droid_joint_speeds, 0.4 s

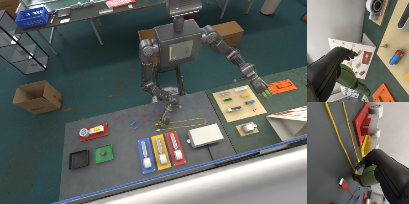R joints 10 11 -30 106 -41 -95 11, 444 -254 16, -7 -71 -70, 99 -10 1, 3, tips 14 34 124, 16 60 126, 6 44 67, -10 41 59, -21 40 54. L joints 6 48 3 120 8 -84 -9, 451 493 163, 6 73 -68, -100 9 1, 96, tips 15 12 123, 21 -106 124, 4 -106 125, -13 -107 122, -28 -104 102. Torso joints 433. Base. Camera 821 -311 1043, -49 5 -87, 23 97 -7

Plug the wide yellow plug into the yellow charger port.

[0.07, -0.02, 0.03, 0.16, 0.01, -0.15, -0.17, 1.00, -0.001, -0.023, 0.009, -0.005, 0.024, 0.012, 0.000, 0.003, -0.006, -0.002, 0.002, -0.004, -0.001, 0.001, -0.004, 0.00, 0.00, 0.00, 0.00, 0.00, 0.00, 0.00, 0.00, 0.000, 0.000, 0.000, 0.000, 0.000, 0.000, 0.000, 0.000, 0.000, 0.000, 0.000, 0.000, 0.000, 0.000, 0.000, 0.000, 0.000, 0.000, 0.000]
